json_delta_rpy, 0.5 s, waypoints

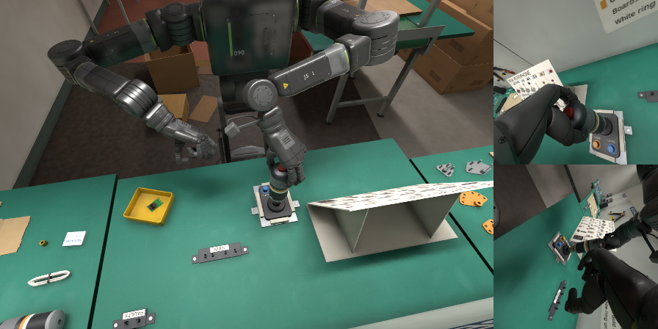R 436 -216 201, 47 2 -88, -1 100 1, 25, tips 16 20 106, 16 75 107, 7 44 74, -10 40 66, -21 39 59. L 517 5 203, 0 1 -100, -83 -56 0, 50, tips 15 -12 124, 24 -77 125, 6 -77 125, -10 -40 63, -21 -39 57. Base. Camera 854 -130 734, -59 7 -81, 16 99 -2

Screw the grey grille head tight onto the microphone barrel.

{"right": {"position": {"x": 0.1, "y": 0.4, "z": 0.5}, "thumb": {"thumb_x": -0.1, "thumb_y": -0.2, "thumb_z": 0.0}, "index": {"index_x": 0.3, "index_y": 0.2, "index_z": -0.1}, "middle": {"middle_x": 0.0, "middle_y": 0.1, "middle_z": 0.0}, "ring": {"ring_x": 0.0, "ring_y": 0.1, "ring_z": 0.1}, "little": {"little_x": 0.5, "little_y": 0.3, "little_z": -0.8}}, "left": {"position": {"x": 0.0, "y": -0.8, "z": -0.2}, "rotation": {"roll": -0.6, "pitch": 0.3, "yaw": -57.4}, "grip": 0.37, "thumb": {"thumb_x": 1.9, "thumb_y": -32.6, "thumb_z": -7.0}, "index": {"index_x": -2.5, "index_y": 17.7, "index_z": -3.8}, "middle": {"middle_x": 0.0, "middle_y": 16.7, "middle_z": -4.9}, "ring": {"ring_x": 0.0, "ring_y": -0.1, "ring_z": -3.6}, "little": {"little_x": 0.2, "little_y": -0.5, "little_z": -3.6}}, "base": {"forward": 0.0, "left": 0.1, "turn_left": 0.0}}
